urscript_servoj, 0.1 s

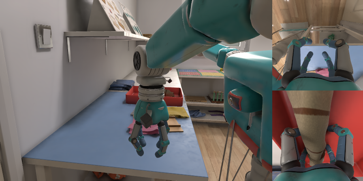R joints 97 93 -124 72 122 -59 -58, 431 -652 18, 6 0 -100, 74 67 5, 70, tips 0 -42 123, 42 0 123, 0 42 123, -42 0 123. L joints 119 67 -108 116 -68 69 105, 424 224 120, -1 1 -100, 74 67 0, 43, tips 0 29 123, 28 0 123, 0 -28 123, -28 0 123. Torso joints 296. Base. Camera 405 646 371, 12 -96 -24, -99 -13 0
servoj([1.6847, 1.6282, -2.1601, 1.2606, 2.1306, -1.0212, -1.0076]) # right
rq_move(113) # right
set_thumb([0.000, -0.042, 0.123]) # right
set_index([0.042, 0.000, 0.123]) # right
set_middle([0.000, 0.042, 0.123]) # right
set_ring([-0.042, 0.000, 0.123]) # right
servoj([2.0839, 1.1641, -1.8857, 2.0216, -1.1909, 1.2037, 1.8370]) # left
rq_move(167) # left
set_thumb([0.000, 0.029, 0.123]) # left
set_index([0.028, 0.000, 0.123]) # left
set_middle([0.000, -0.028, 0.123]) # left
set_ring([-0.028, 0.000, 0.123]) # left
set_torso([0.296])
set_base([0.000, 0.000, 0.0000])

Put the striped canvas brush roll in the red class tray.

servoj([1.6873, 1.6294, -2.1597, 1.2642, 2.1277, -1.0221, -1.0043]) # right
rq_move(97) # right
set_thumb([0.000, -0.046, 0.123]) # right
set_index([0.048, 0.000, 0.123]) # right
set_middle([0.000, 0.046, 0.123]) # right
set_ring([-0.046, 0.000, 0.123]) # right
rq_move(166) # left
set_middle([0.000, -0.029, 0.123]) # left
set_base([0.000, 0.000, 0.0003])
